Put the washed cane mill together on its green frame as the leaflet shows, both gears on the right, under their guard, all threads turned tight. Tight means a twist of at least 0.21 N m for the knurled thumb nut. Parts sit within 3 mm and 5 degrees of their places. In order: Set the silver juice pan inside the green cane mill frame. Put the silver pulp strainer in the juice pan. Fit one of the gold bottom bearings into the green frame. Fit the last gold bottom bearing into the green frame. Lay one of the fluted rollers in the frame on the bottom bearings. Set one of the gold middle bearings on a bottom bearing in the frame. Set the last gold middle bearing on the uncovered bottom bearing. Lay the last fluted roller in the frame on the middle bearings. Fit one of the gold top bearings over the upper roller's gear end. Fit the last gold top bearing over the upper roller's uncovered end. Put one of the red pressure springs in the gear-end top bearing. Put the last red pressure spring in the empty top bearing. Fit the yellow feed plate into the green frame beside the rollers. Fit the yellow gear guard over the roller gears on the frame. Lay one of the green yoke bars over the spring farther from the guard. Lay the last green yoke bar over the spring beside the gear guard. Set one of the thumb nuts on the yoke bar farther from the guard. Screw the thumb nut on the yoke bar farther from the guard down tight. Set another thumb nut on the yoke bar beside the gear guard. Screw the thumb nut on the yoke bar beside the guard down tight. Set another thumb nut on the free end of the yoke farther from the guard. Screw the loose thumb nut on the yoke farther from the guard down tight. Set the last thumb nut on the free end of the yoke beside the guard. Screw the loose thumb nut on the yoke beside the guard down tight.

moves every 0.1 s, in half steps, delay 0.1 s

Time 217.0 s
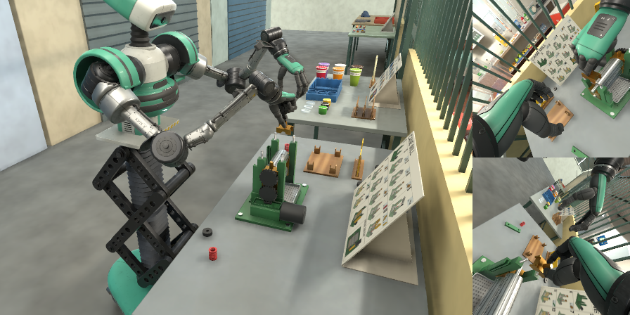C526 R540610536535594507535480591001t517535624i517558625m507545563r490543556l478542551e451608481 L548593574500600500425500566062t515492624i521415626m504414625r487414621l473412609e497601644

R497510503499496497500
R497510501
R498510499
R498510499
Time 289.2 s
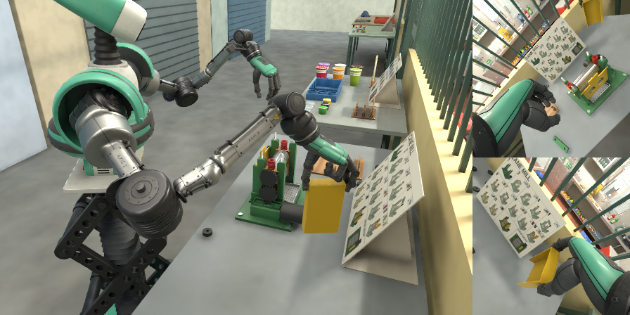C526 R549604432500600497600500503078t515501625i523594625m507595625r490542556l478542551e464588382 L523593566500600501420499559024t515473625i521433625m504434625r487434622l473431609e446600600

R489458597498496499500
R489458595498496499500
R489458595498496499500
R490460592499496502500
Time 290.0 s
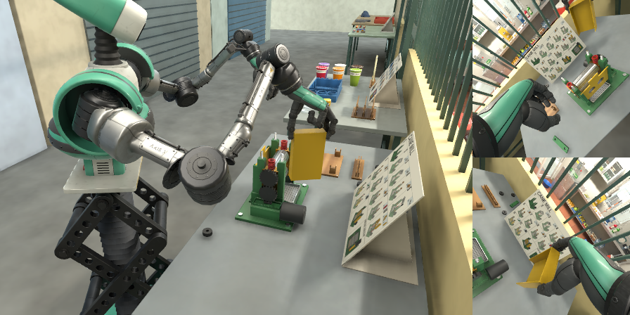C526 R546590466500600495600500508078t515501625i523594625m507595625r490542556l478542551e484586404 L523593566500600501420499559024t515473625i521433625m504434625r487434622l473431609e446600600

R498496506
R497498501
hold
hold
hold
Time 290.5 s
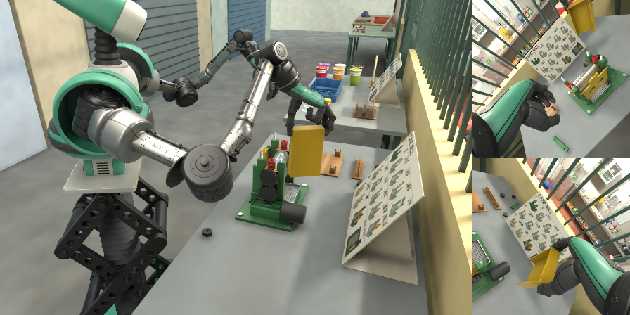C526 R545589467501600495600500508078t515501625i523594625m507595625r490542556l478542551e485586405 L523593566500600501420499559024t515473625i521433625m504434625r487434622l473431609e446600600

R500498500 B500502498
B499508492
B499516484
B499524475
B499533468
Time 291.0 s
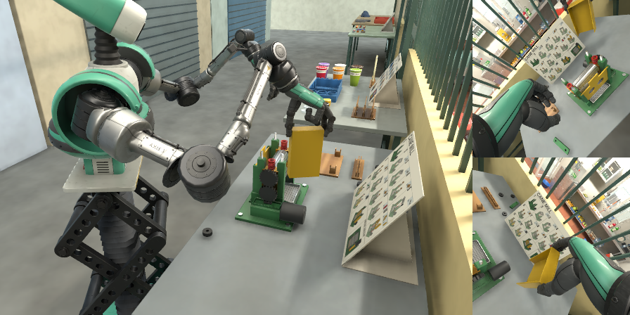C526 R544590466501600496600500506078t515501625i523594625m507595625r490542556l478542551e482586406 L524593565500600502421499561024t515473625i521433625m504434625r487434622l473431609e448600602

B498540461
B498546454
B498550449
B499554446
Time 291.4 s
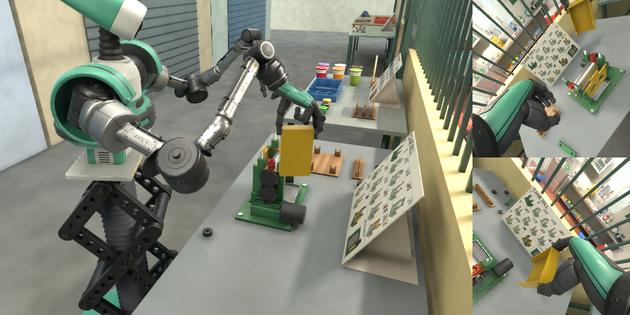C526 R538589468500600495600500494078t515501625i523594625m507595625r490542556l478542551e469586415 L529593569500600501428499570024t515473625i521433625m504434625r487434622l473431609e458600613

B499556444
B499557443
B498557444
B498555446
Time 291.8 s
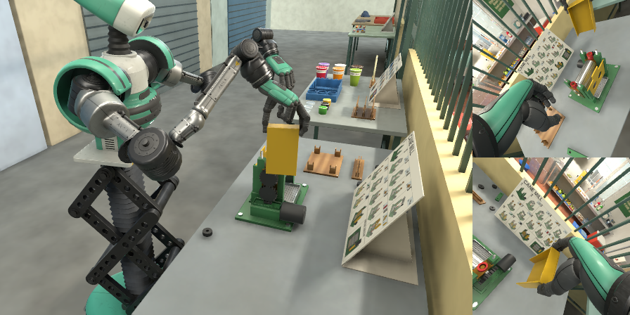C526 R527589471499600495597499476078t515501625i523594625m507595625r490542556l478542551e448586433 L538593571500600501443499582024t515473625i521433625m504434625r487434622l473431609e478600629

B498551449
B499545454
B499540460
B499533467
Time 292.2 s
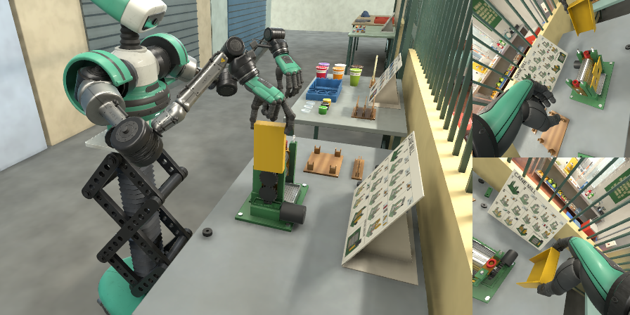C526 R520589475499600495593499462078t515501625i523594625m507595625r490542556l478542551e437586447 L545593573501600501455499589024t515473625i521433625m504434625r487434622l473431609e493600638

B498525475
L499498497501500498500 B499516484
B499508492
hold
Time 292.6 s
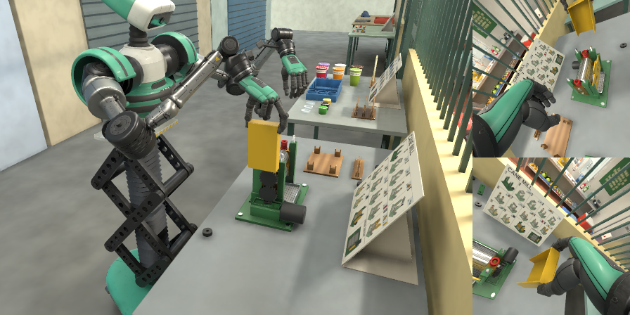C526 R517589477498600495590500456078t515501625i523594625m507595625r490542556l478542551e433586453 L548593573501600501461499592024t515473625i521433625m504434625r487434622l473431609e499600640

hold
hold
hold
hold
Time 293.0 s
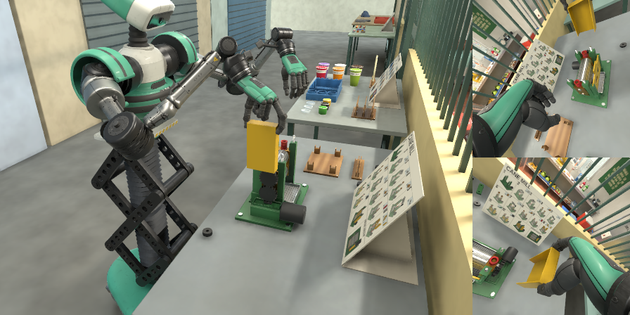C526 R516589476498600496590500456078t515501625i523594625m507595625r490542556l478542551e432586454 L548593572501600502461499592024t515473625i521433625m504434625r487434622l473431609e499600641

hold
hold
hold
R505492516
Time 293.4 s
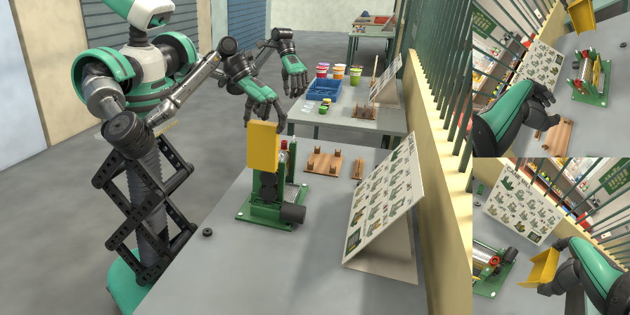C526 R517589476498600496590500456078t515501625i523594625m507595625r490542556l478542551e433586454 L548593572501600501461499592024t515473625i521433625m504434625r487434622l473431609e499600641

R513484536500498500500
R521474556497496501500
R525470565497494501500e548470527
R521474556497494501500e536462518
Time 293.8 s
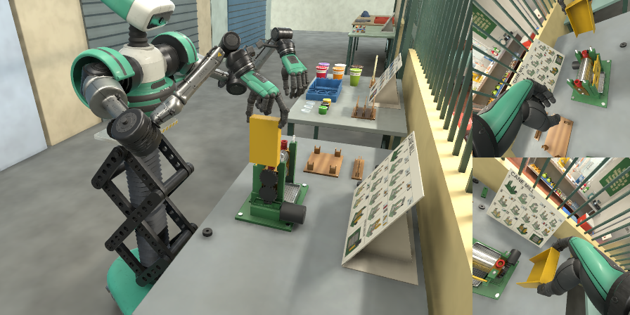C526 R519586482498600495590500457078t515501625i523594625m507595625r490542556l478542551e438585457 L548593572501600501461499592024t515473625i521433625m504434625r487434622l473431609e499600641

R515482539e523470512
R506490519e511482506
R502496507e499488497
Re496488494
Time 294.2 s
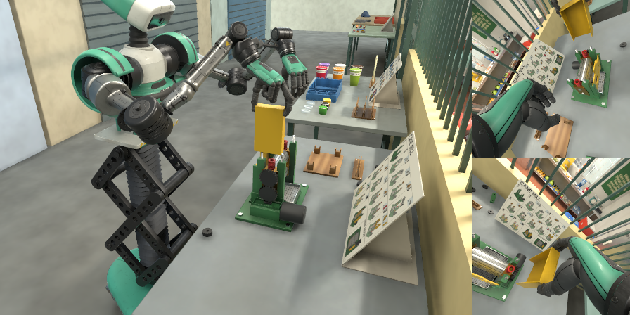C526 R523583492497600494592500460078t515501625i523594625m507595625r490542556l478542551e444578460 L548593572501600501461499592024t515473625i521433625m504434625r487434622l473431609e499600641

R499498502
hold
hold
hold
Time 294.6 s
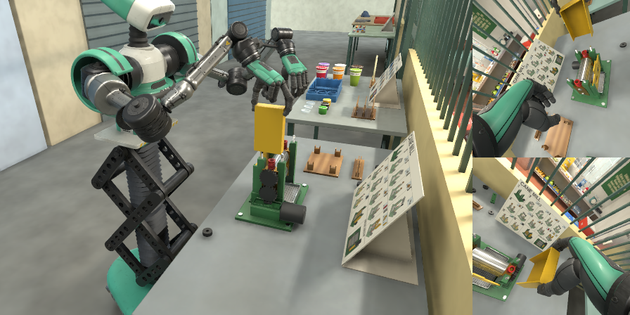C526 R523582492497600494591500460078t515501625i523594625m507595625r490542556l478542551e443577459 L548593572501600501461499592024t515473625i521433625m504434625r487434622l473431609e499600641

R500516500e493502496
R500536500
R500556500
R501572503498498499500
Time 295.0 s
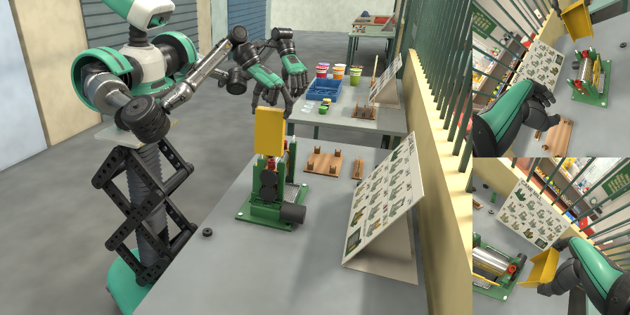C526 R523588492497600494592500460078t515501625i523594625m507595625r490542556l478542551e441580458 L548593572501600501461499592024t515473625i521433625m504434625r487434622l473431609e499600641

R501578503
R499580502500500500500
R499582502
R499580502
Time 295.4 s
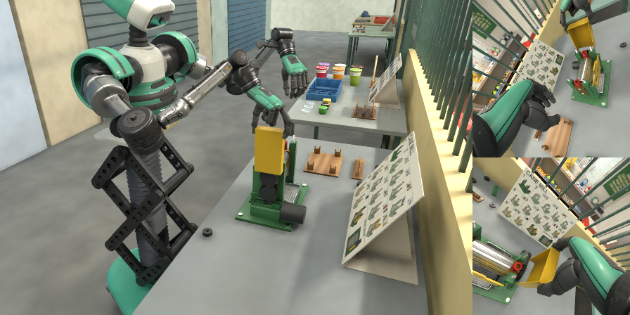C526 R523602492497600493592500460078t515501625i523594625m507595625r490542556l478542551e438586457 L548593572501600501461499592024t515473625i521433625m504434625r487434622l473431609e499600641

R499574502e482526496
R501568503e486520497
R501556503
R501544503
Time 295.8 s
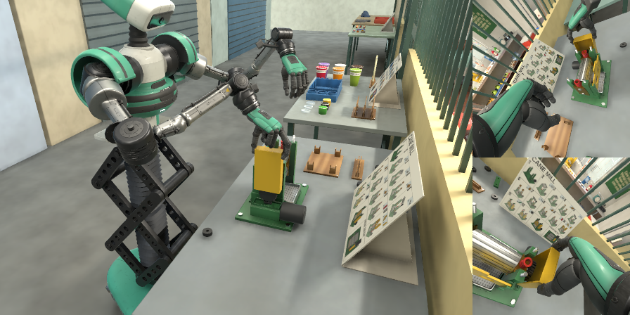C526 R523620493497600493592500460078t515501625i523594625m507595625r490542556l478542551e434593457 L548593572501600501461499592024t515473625i521433625m504434625r487434622l473431609e499600641

R499536502
R501528503
R499516502
R499506502
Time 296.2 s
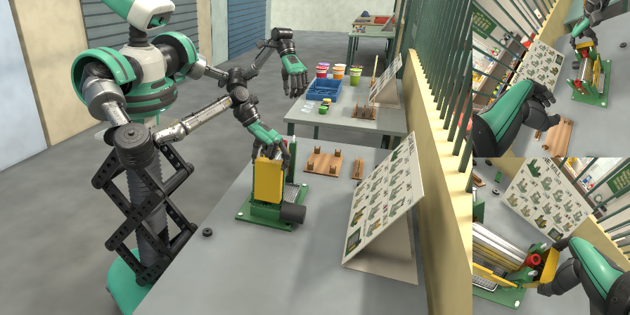C526 R523628493497600493592500460078t515501625i523594625m507595625r490542556l478542551e433596458 L548593572501600501461499592024t515473625i521433625m504434625r487434622l473431609e499600641

R500500500
R500500500
Rt501526499i500485501m499486499
hold
hold
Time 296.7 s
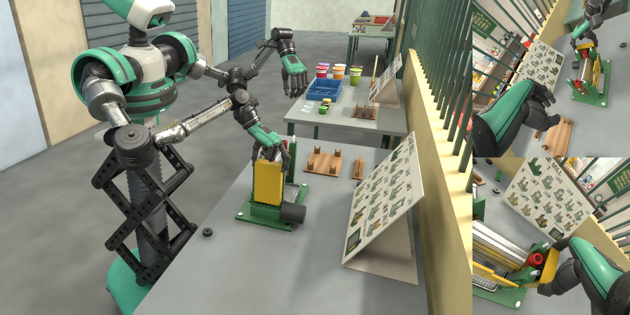C526 R523628493497600493592500460078t515501625i524594626m506595625r490542556l478542551e433596458 L548593572501600501461499592024t515473625i521433625m504434625r487434622l473431609e499600641

hold
hold
R499498502
hold
hold
R500498500
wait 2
R498502499503498499500
R497506497504498499500
R497510497
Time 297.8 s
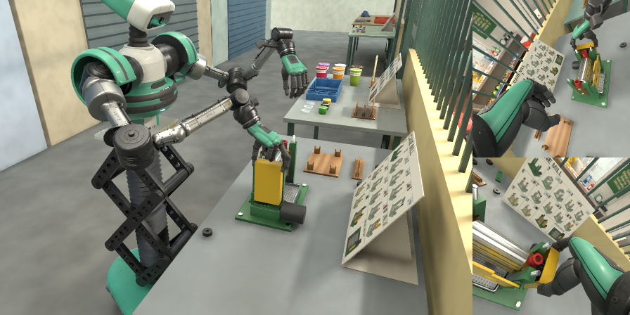C526 R523629494498600495592500461078t515501625i524594626m506595625r490542556l478542551e432596457 L548593572501600501461499592024t515473625i521433625m504434625r487434622l473431609e499600641

R499512497
R498512499
R500510500
R499508502
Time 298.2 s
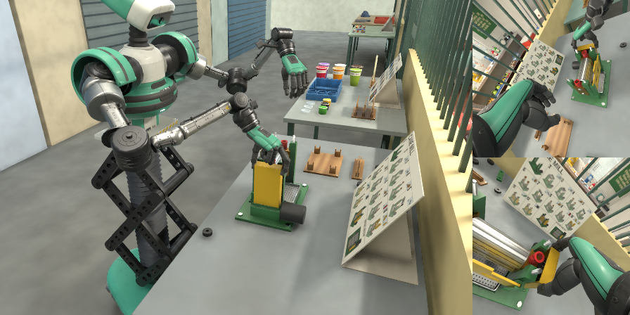C526 R523631493498600495592500461078t515501625i524594626m506595625r490542556l478542551e432597457 L548593572501600501461499592024t515473625i521433625m504434625r487434622l473431609e499600641

hold
hold
R500500500
hold
hold
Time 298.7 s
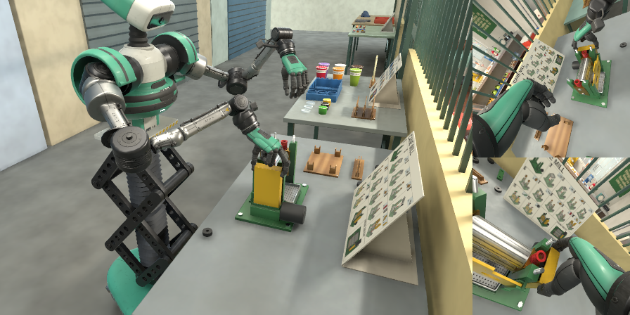C526 R523632493498600495592500461078t515501625i524594626m506595625r490542556l478542551e431597457 L548593572501600501461499592024t515473625i521433625m504434625r487434622l473431609e499600641

hold
Rt501515501i499492501m500493500
R500498500501500498500t500501500i500499500m500499500
Rt500499500i500501500m500501500
R498498499t500499500i500502500m500502500
Rt500499500i500502500m500502500
R500498500t500498500i500502500m500503500
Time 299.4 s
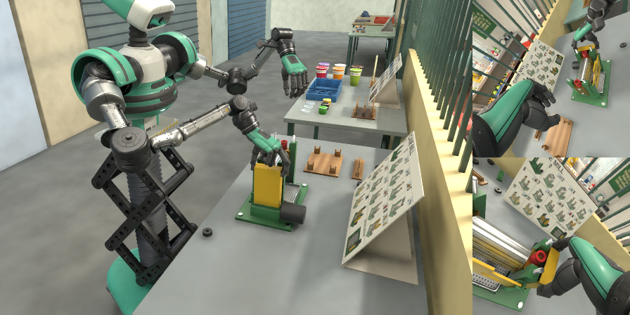C526 R523632493499600496592500461083t515498624i524596625m506597625r490542556l478542551e431597457 L548593572501600501461499592024t515473625i521433625m504434625r487434622l473431609e499600641

R500498500t500493500i500507500m500507500r500498502l500499501
Rt500491499i500508499m500509500r500498506l500498505
Rt500492499i500506499l500499504
Rl501498504
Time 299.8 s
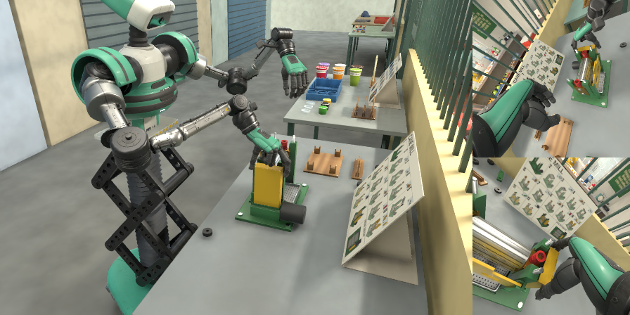C526 R523632493499600496592500461096t515489623i524605625m506606625r490540561l478540554e431597457 L548593572501600501461499592024t515473625i521433625m504434625r487434622l473431609e499600641

Rr500500502l501499504
Rr500500502l501499504
Rr500500502
Rr500500502
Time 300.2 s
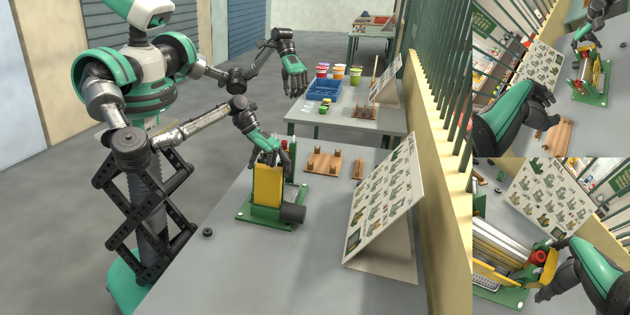C526 R523632493499600496592500461096t515488623i524605624m506606625r490540564l479539559e431597457 L548593572501600501461499592024t515473625i521433625m504434625r487434622l473431609e499600641

R500498500r500500502 Lt500501499i500499500m500499500r500498500l500499500
R500486500r500500502 L498512506500502500500t500506499i500494500m500493500r500493500l500493500
R500468500 L497528516500506500500t500509500i500491501m500491501r500491500l500491500
R499450502 L496552530500510500500
